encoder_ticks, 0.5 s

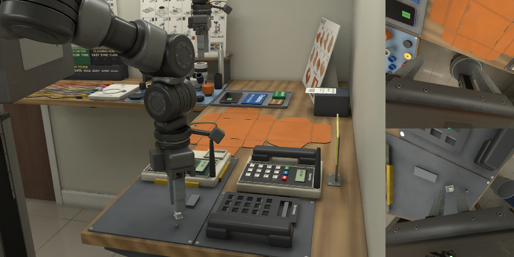R joints 101 36 -123 99 -62 4 -56, 526 -301 839, 0 0 -100, 46 -89 0, 24. L joints -46 135 44 106 -71 25 143, 494 396 1029, 0 0 -100, 0 -100 0, 110. Torso joints 700. Base. Camera 691 -1047 1240, -16 94 -31, 99 15 -5
3193,2459,650,3178,1338,2096,1412,24,1522,3579,2554,3256,1242,2330,3674,110,700,0,0,2048

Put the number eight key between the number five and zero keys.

3174,2455,648,3167,1350,2085,1406,24,1522,3579,2554,3255,1242,2330,3673,110,700,0,0,2048
